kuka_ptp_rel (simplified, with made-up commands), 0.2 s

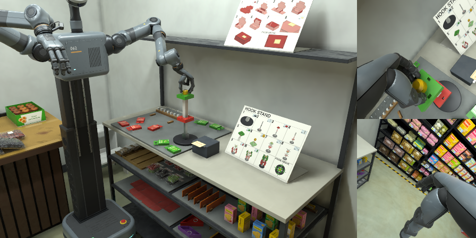R joints 1 122 16 124 100 -57 46, 524 -303 590, 0 0 -100, 100 0 0, 96, tips 17 -13 122, 29 106 123, 6 107 125, -18 107 121. L joints 26 111 -50 132 62 -70 120, 439 454 343, -3 -14 -99, -30 -94 15, 38, tips 17 -19 124, 26 -74 125, 6 -74 125, -13 -40 67. Torso joints 924. Base. Camera 1685 -734 806, -69 63 -35, 67 74 -1

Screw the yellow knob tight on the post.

R: PTP_REL {A1 0.67, A2 -0.70, A3 -0.36, A4 0.28, A5 -0.40, A6 -0.54, A7 0.05}
L: PTP_REL {A1 1.30, A2 -4.04, A3 1.30, A4 -1.78, A5 3.24, A6 -8.65, A7 9.87}
L: GRIP(38.4)
